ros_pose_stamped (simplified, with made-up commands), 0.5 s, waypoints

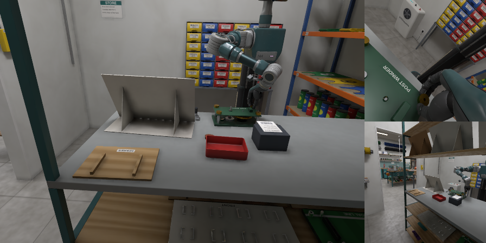R 434 -153 82, 1 0 -100, -99 -12 -1, 18, tips 16 31 124, 24 62 124, 7 65 125, -10 43 56, -22 42 51. Base. Camera 1534 -606 455, -92 6 -39, 5 100 2
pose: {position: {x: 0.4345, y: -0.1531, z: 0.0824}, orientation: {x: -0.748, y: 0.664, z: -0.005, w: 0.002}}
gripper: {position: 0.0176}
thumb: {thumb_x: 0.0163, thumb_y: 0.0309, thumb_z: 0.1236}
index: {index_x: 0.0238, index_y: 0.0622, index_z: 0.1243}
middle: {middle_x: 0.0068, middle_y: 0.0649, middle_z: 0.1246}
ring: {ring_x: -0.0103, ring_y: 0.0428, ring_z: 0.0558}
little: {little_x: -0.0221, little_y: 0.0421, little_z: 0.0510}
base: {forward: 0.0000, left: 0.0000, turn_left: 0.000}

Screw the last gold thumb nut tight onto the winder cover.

pose: {position: {x: 0.4341, y: -0.1523, z: 0.0820}, orientation: {x: -0.277, y: 0.961, z: -0.001, w: 0.006}}
gripper: {position: 0.0029}
thumb: {thumb_x: 0.0150, thumb_y: 0.0454, thumb_z: 0.1191}
index: {index_x: 0.0225, index_y: 0.0565, index_z: 0.1224}
middle: {middle_x: 0.0057, middle_y: 0.0545, middle_z: 0.1207}
ring: {ring_x: -0.0105, ring_y: 0.0425, ring_z: 0.0558}
little: {little_x: -0.0216, little_y: 0.0417, little_z: 0.0511}
base: {forward: -0.0002, left: 0.0001, turn_left: 0.000}
